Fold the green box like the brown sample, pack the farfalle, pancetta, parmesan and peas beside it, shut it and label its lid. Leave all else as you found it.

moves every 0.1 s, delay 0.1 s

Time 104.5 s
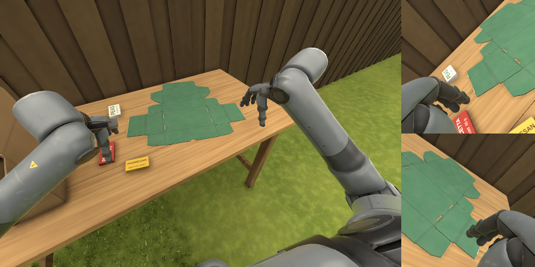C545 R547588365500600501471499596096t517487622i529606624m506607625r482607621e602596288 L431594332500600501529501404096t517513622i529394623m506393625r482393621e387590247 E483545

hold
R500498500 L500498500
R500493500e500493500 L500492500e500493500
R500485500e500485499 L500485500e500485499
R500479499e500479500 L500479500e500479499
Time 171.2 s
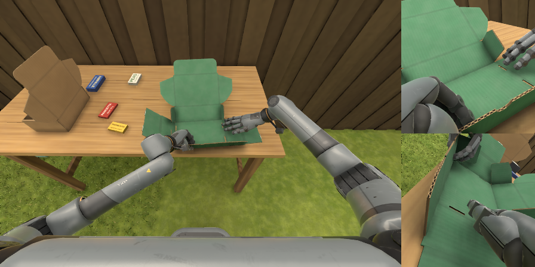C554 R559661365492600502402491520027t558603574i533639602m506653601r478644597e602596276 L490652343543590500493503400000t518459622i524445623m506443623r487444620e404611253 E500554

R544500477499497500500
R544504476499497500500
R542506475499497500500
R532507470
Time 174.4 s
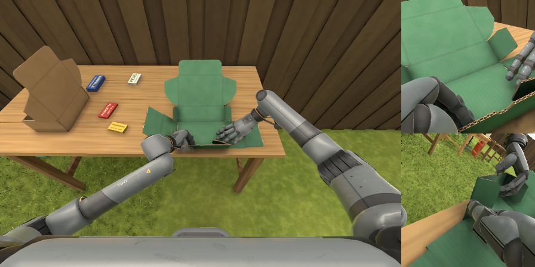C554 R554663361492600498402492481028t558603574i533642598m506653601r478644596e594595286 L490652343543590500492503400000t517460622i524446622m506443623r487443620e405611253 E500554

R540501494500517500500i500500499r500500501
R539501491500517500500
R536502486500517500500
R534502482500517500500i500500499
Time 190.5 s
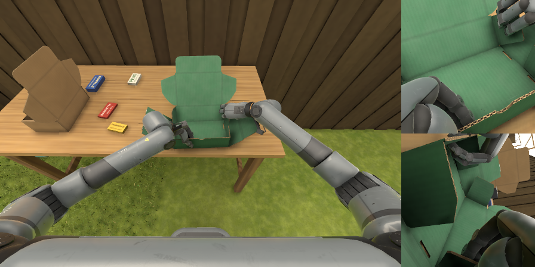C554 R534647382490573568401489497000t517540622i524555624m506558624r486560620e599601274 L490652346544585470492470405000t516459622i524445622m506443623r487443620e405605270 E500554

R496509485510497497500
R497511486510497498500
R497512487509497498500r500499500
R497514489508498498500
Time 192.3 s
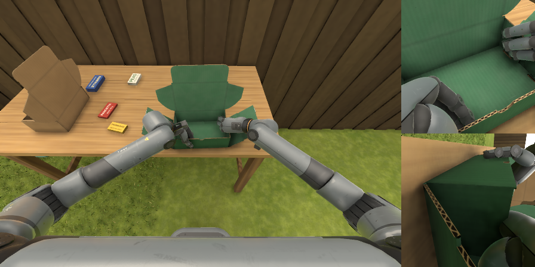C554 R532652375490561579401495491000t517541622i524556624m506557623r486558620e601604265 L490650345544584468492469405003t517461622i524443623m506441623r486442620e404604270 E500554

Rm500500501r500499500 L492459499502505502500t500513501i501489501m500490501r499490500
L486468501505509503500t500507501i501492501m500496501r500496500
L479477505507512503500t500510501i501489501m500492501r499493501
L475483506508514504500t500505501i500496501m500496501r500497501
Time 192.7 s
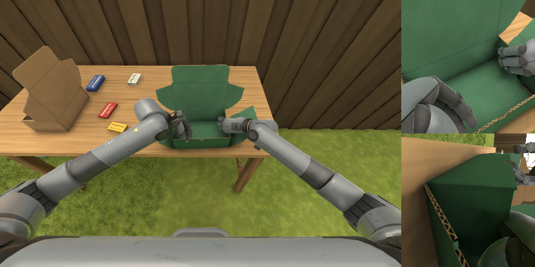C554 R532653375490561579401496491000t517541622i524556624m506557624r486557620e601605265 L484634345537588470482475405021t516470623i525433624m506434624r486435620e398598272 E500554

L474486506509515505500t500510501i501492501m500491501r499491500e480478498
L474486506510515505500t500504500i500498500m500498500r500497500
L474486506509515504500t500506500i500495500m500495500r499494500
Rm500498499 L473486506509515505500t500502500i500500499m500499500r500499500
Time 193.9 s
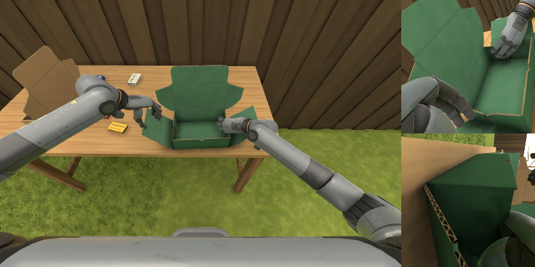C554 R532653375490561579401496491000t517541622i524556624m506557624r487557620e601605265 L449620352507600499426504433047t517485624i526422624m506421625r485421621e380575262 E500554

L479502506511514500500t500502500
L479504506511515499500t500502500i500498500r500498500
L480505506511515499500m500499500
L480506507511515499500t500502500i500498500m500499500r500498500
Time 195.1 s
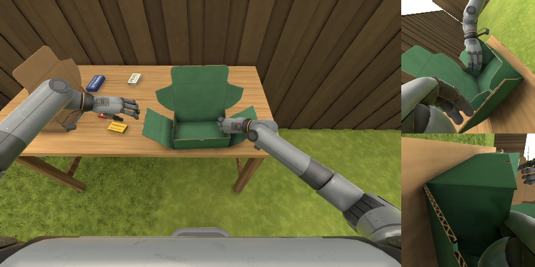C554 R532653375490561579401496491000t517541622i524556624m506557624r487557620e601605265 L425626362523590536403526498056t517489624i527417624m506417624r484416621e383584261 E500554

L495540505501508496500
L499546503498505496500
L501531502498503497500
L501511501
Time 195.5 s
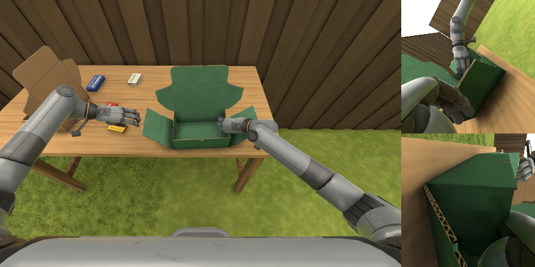C554 R532653375490561579401496491000t517541622i524556624m506557624r487557620e601605264 L423643363534588533406533509056t517490624i527417624m506417624r484416621e391591267 E500554

hold
L501500500
hold
hold
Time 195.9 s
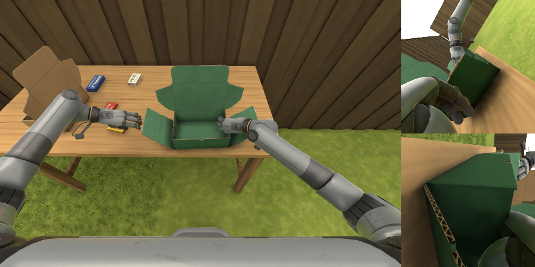C554 R532653375490561579401496491000t517541622i524556624m506557624r487557620e601605265 L423643363533588533406532509056t517490624i527417624m506417624r484416621e391592267 E500554

L516494502497500499500e499496503
L532487502493500499500
L538480503488500501500
L536476503485499503500
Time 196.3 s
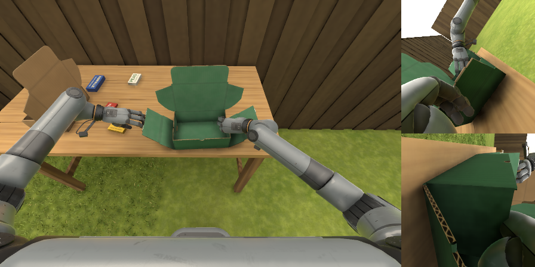C554 R532653375490561579401496491000t517541622i524556624m506557624r487557620e601605265 L434639364534591524406533505057t517490624i527417624m506417624r484416621e391590270 E500554

L534478504485499506500
L535483503486499508500
L538487503489499509500
Rt501507498i499493498 L540490503492500510500
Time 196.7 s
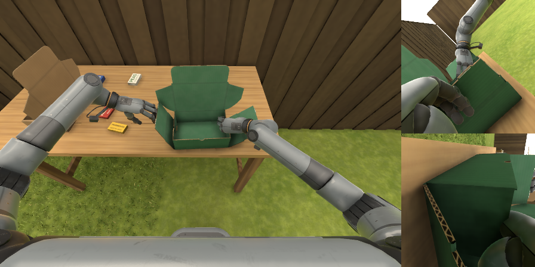C554 R532653375490561579401496491000t517541622i524556624m506557624r487557620e601605265 L446631364524597507403525498057t517490624i527417624m506417624r484416621e393586279 E500554

L540493503495500510500
L539496503497500509500
L536501502498500508500e512497516
Ri499492497 L534505502499500507500e512498514
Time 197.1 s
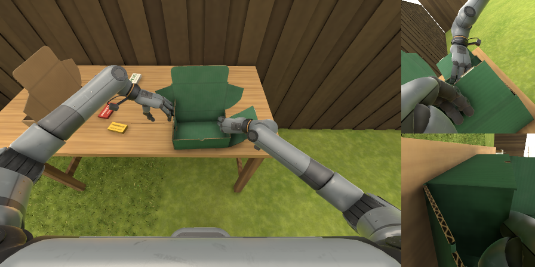C554 R532653375490561579401496491000t517541622i524556624m506556624r487557620e601605265 L464629364509600500400509497056t517490624i527417624m506419624r484416621e399584287 E500554

L530512501500500507500m500497500
L527517501500500506500
L516514501500500504500i500496501m500497501
L506506501m500497501
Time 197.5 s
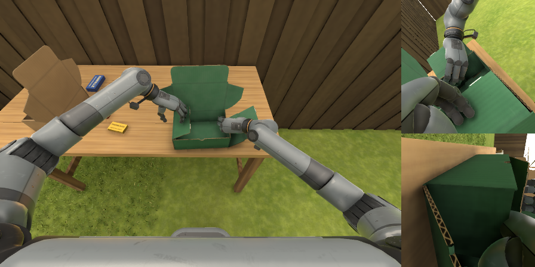C554 R532653375490561579401496491000t517540622i524555624m506556624r487557620e601605265 L474633364501600499400501497055t517490624i527419624m506417624r484416621e405585291 E500554

Li500497500
Li500498500
L501504501
L502515501i500501500
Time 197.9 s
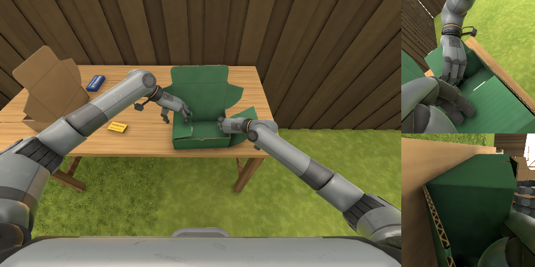C554 R532653375490561579401496491000t517540622i524555624m506556624r487557620e601605265 L474634365500600500400500496058t517490624i527416625m506416625r484416621e404585291 E500554

L503527501i500501500
L503533501500500502500m500499500
L503532501500501504500
R502508499503499500500 L499525500500500509500
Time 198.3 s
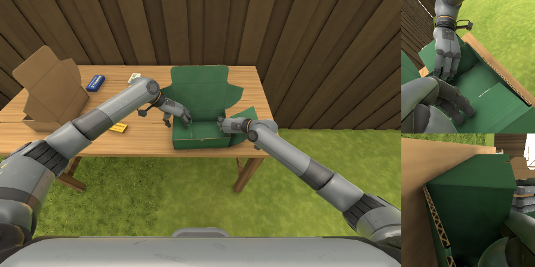C554 R532653375490561579401496491000t517540622i524555624m506556624r487557620e601605265 L475644365499600500400499497058t517490624i527416625m506415625r484416621e408589291 E500554

L495519501500500513500t500498500i500499500r500503500
L495511503503501510500t500494500i500503500m500502500r500505500
L498506506507502506500t501493500i500504500
L500504507509502504500i500505500m500502500
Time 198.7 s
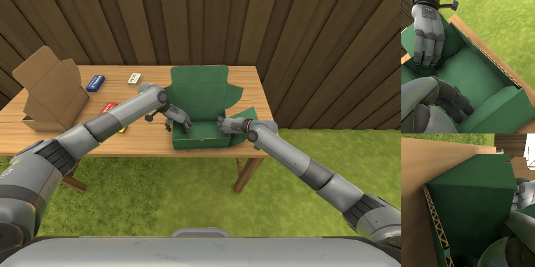C554 R532652375490560579400496491000t517540622i524555624m506556624r487557620e601605264 L473651366485599505401485498053t517485624i527416625m506416625r484420621e409589292 E500554

L501504507509501503500t500496500i500505500m500503500r500502500
L500504507509501503500t500496500i500506500m500503500r500503500
L500504508509502504500t500496499m500504499r500503500
L501504508509502504500t500496499i500506499m500503499r500503500
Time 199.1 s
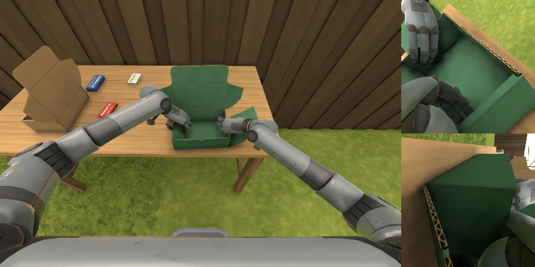C554 R532652375490560579400496491000t517540622i524555624m506556624r487557620e601605265 L473652369480596518402480497044t517480624i527420625m506419625r485423621e408590291 E500554

L501504507509502503500t500497499i500506499m500503499r500503500
L501504507509502503500t500497500m500503500r500503500
L500504507509502503500i500504500r500503500
Lt500498500i500504500m500502500
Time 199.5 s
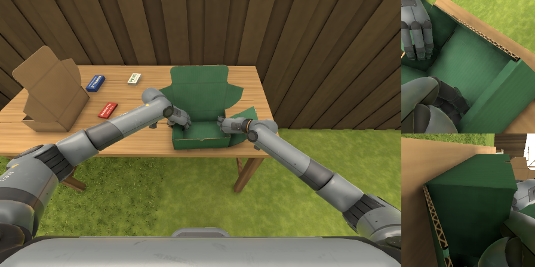C554 R532652375490560579400496491000t517540622i524555624m506556624r487557620e601605265 L473653372477593530403477497038t517477623i526424624m506422624r485426621e408591290 E500554

Lt500498500i500504500m500502500r500503500
L499501502t500497500i500504500m500502500
L499501502501500500500
L498501502501500495500t500497500i500505500m500502501r500502500
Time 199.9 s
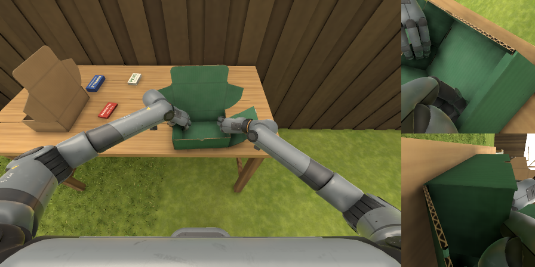C554 R532653375490560579401496491000t517540622i524555624m506556624r487557620e601605265 L473653372476591533403476497034t517475623i526425625m506425624r485430621e407591289 E500554

L497501501500500490500t500497499m500503500
L496501501500500488500t500495499i500506499r500502500
L497501501500500488500t500494499i499507499m500503500r500502500
L497501501500500488500
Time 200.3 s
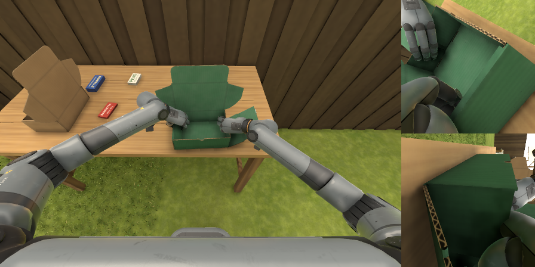C554 R532653375490560579401496491000t517540622i524555624m506556624r487557620e601605265 L472653372492594534400492497028t517472622i526427625m506428624r486432621e404592285 E500554

L497501501500500488500t500494499i499508499m500503500r500502500
L497501501500499488500t501493498i499509498m500503499r500502500
L497502501501500488500t501492498i499510498m500504499
L497502501501500487500t501491498i499510498r500502499
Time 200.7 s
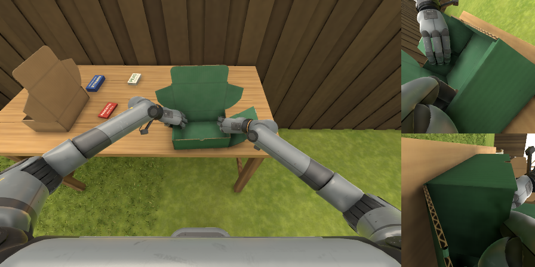C554 R532653375490560579401496491000t517540622i524555624m506556624r487557620e601605265 L472653372506594534400508497024t517470622i526429625m506430624r486433621e402594281 E500554

L498502501500500487500t501491498r500503499
L498502501500500488500t501490498i499510498m500504499
L498502501500500488500t502488497
L499502501t502487497i499511498m500505499r500504499
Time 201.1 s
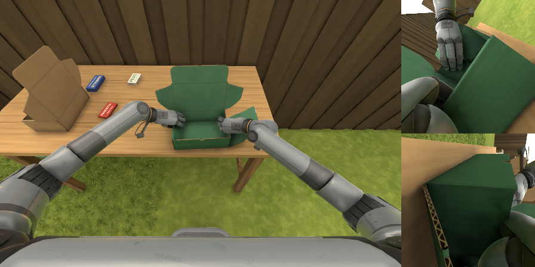C554 R532652375490560579401496491000t517540622i524555624m506556624r487557620e601605265 L471653373526590535404528497021t517468622i526431625m506431624r486432621e402597278 E500554

Lt502486496i499511497m500506498
hold
Lt503485495i499513496r500506498
hold
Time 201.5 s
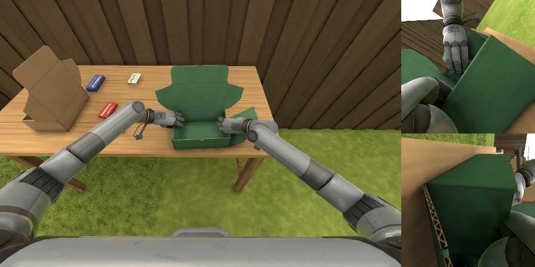C554 R532653375490560579401496491000t517540622i524555624m506556624r487557620e601605265 L471653372527590535405530497021t516468622i525431625m506431624r485431621e403598278 E500554

Lt504483494i499513496m500507498
hold
Rt502508498i499491497m500499500 L500502501502499501500t504481494i499514496e497498498
L500501500507498504500t504482494e492497494
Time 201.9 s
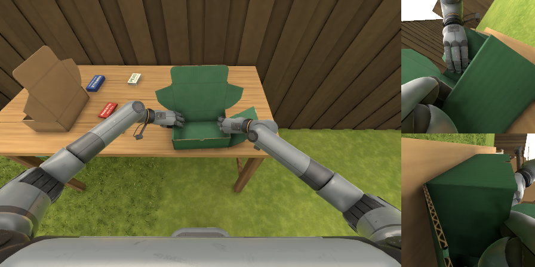C554 R532653375490560579401496491000t517540622i524555624m506556624r487557620e601605265 L471653372527589536405530497020t517468622i525432625m506431624r486432621e402597278 E500554

L501500499512498507500t503486496i499512497m500506498
L501499499514498508500t503488496i499510497m500505498r500505499
L500499499514498508500t502489497
L500498500514498509500t501490497i499509498m500503499r500503499
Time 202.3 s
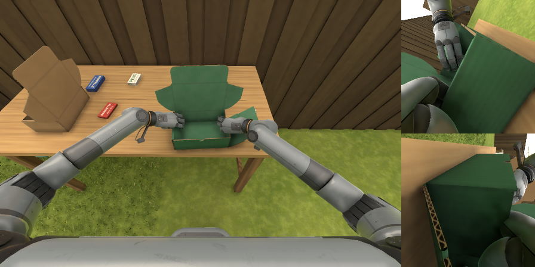C554 R532653375490560579401496491000t517540623i524555624m506556624r487557620e601605265 L471653372517584551402520499020t518468622i525432624m506432624r486434621e398597273 E500554

R501508500 L500498500514498509500i499509498
L500498500514498509500t500491497
L500499499514498509500t500492498i499509498r500501500
L500499500514497509500r500500501
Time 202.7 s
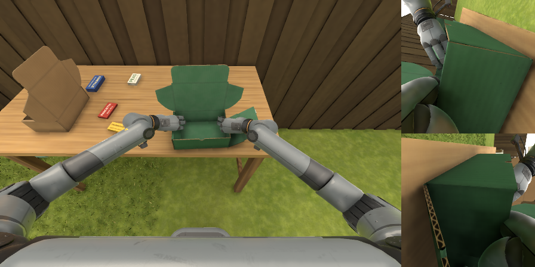C554 R531653375490560579401496491000t517540623i524555624m506556624r487557620e600605265 L471651372505574567400508499020t518468622i526431625m506433624r486436620e398601267 E500554

L499499501512498507500
L499499501507499504500
Li499511498r500501500
Lt499493498r500502500
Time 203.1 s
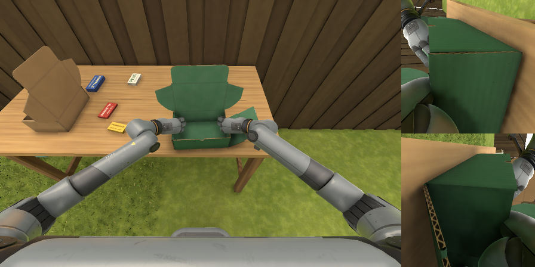C554 R531653375490560579401496491000t517540623i524555624m506556624r487557620e601605265 L471651372498565576400500497019t519467622i526430625m506434624r486436621e401605262 E500554

R502508499 L500501503
hold
Lm500501500r500502500
Lt500486495i499514496m500503499r500503499
Lt501476491i498520494m500506498r500504499
Lt500487496i499511497m500503499r500501499
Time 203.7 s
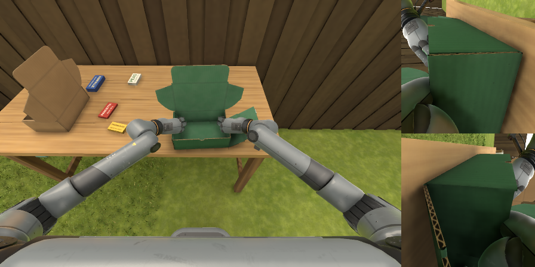C554 R532653375490560579401496491000t517540623i524555624m506556624r487557620e601605264 L471651372498565576400500497018t518467622i526431625m506435624r486439620e401606262 E500554

Lt500499500i500501500m500499500r500499500
Rt502509497i499491496 Lt500502500i500499500m500498500r500498500
Lt500503500i500498500m500498500r500497501
Lt500503500i500498500m500497500r500497500
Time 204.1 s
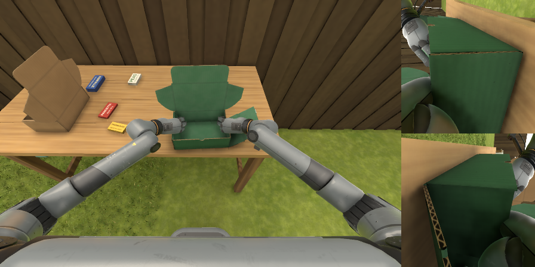C554 R532653375490560579401496491000t517540623i524555624m506556624r487557620e601605264 L471650372498564576400500497022t518469623i526428625m506432624r486437621e401606262 E500554

L500501501m500498500
L501501501496500502500
L502502502489499505500i500502500m500501500
L503503503484498507500
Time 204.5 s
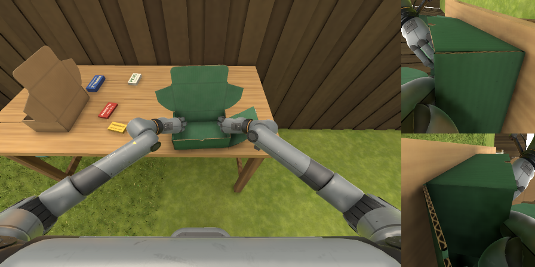C554 R532653375490560579401496491000t517540623i524555624m506556624r487557620e601605265 L471651372495569572400497496026t518471623i526426625m506431624r486435620e401605265 E500554

L504503503483497507500
L504503503482498507500i500502499
L504503504482498507500
L504503504482498508500i500502499
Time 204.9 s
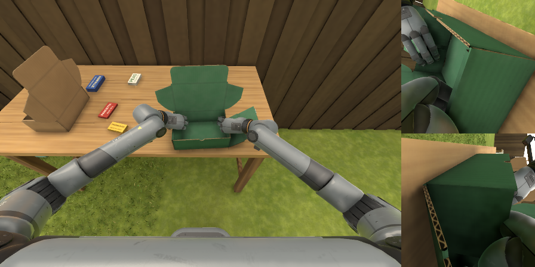C554 R532653375490560579400496491000t517540623i524555624m506556624r487557620e601605264 L472653372483586549401483495026t518472623i526427625m506432624r486435620e405601277 E500554

L504504503482498508500
L504503503485498506500
L503502502492499503500t500497499i500501500
hold
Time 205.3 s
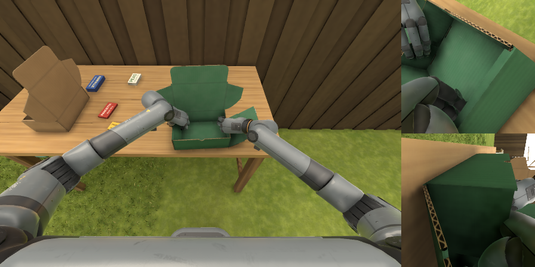C554 R532653375490560579401496491000t517540623i524555624m506556624r487557620e601605264 L473653372476591533403476497028t518474623i526428624m506432624r486435620e411597286 E500554

Lt500495499i500501501
Lt499493499i500505499m500501500r500499500
L501501501t501483496i499511498m500504499
Lt502473491i499515496m500507498
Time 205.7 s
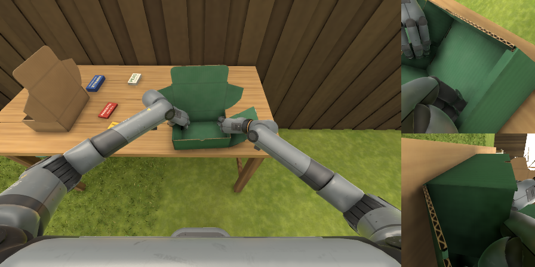C554 R532653375490560579401496491000t517540623i524555624m506556624r487557620e601605264 L473653372476591533403476497026t518473623i526429625m506432624r486434620e411597286 E500554

Lt502475491m500506498
Lt503473491i499516496m500508498r500501500
Lt504471488i499517495m500508497
Lt504470488i499517495m500509497r500502500
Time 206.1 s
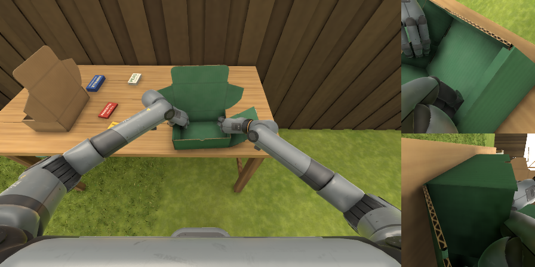C554 R532653375490560579401496490000t517540623i524555624m506556624r487557620e601605264 L472654373476591533403476497014t517466622i525434624m506436623r486435620e411597286 E500554

R501508500 L502501501500500495500t504471488i499516495m500509498r500503500
Rm500498499 L501500501500500490500i499515495
L500500500500500488500i499514495m500507498r500503500
L499501501501500488500i499514495m500508497r500503500
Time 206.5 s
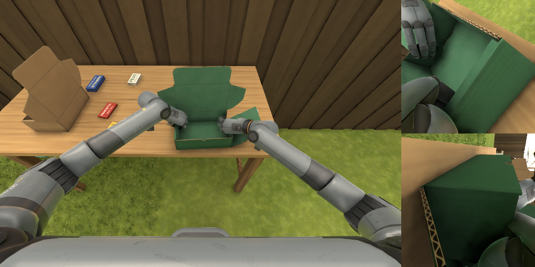C554 R532653375490559580401496490000t517540623i524555624m506555624r487557620e601605264 L472654372489594534401489497004t517460620i525439623m506439623r486438621e409598283 E500554

L499501501501500488500t505478490i499514495m500509497
L499501501500500487500t505477490i499515495m500510496r500502500
L498501501500500487500r500505498
R499507500 L497501501500500487500
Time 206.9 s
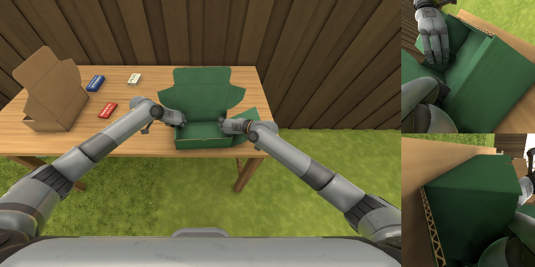C554 R532653375490559580401496490000t517540623i524555624m506555624r487557620e601605264 L472654372504594534400506497004t516459620i525439623m506439624r486439621e406600279 E500554

L497502501500500488500
L497502501500499488500
L497502501501499487500
L497502501501499488500t506479490m500512494
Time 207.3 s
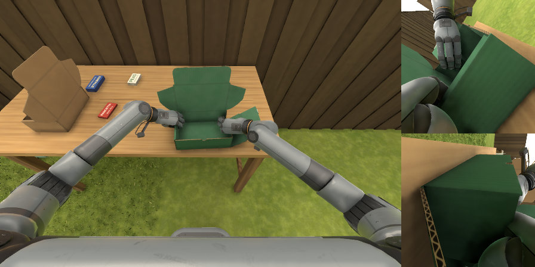C554 R532653375490559580401496490000t517540623i524555624m506555624r487557620e601605264 L471654372524591535404526497003t516459620i525440624m506438624r486436622e406602276 E500554

L497501501500499492500
hold
hold
L498501501506500501500t508478490i499513495r501508497
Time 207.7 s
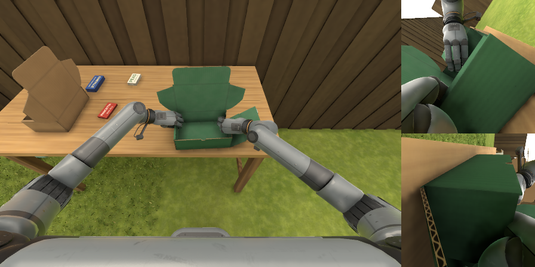C554 R531653375490559580401496490000t517540623i524555624m506555624r487557620e600605264 L471654372525590535404529496004t515459620i525440623m506439624r486436622e406603275 E500554

L498500500511499505500t507483493i499510496m500510495
L499499499514499507500t506487496i499507498m500509496r500507497
L499498499515498507500t505490497i500506498m500508496
L500497500515498507500t504492498i500505498r500506498
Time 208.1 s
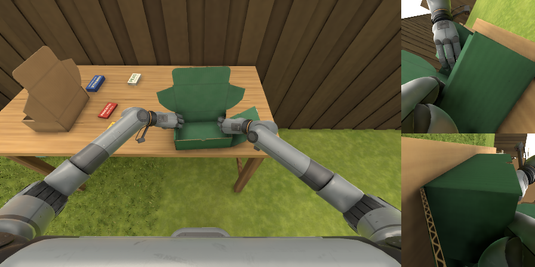C554 R531653375490559580401496490000t517540623i524555624m506555624r487557620e600605264 L471653372514584553402517499005t519460621i525440623m506439624r486437621e403604270 E500554

R502507500 L500497500515498508500t503494498i500504498r500505498
L500498500515498508500t502494498i500503499m500507497
R501507500 L500498500515498508500
L501498500515498508500t499494499r500503499
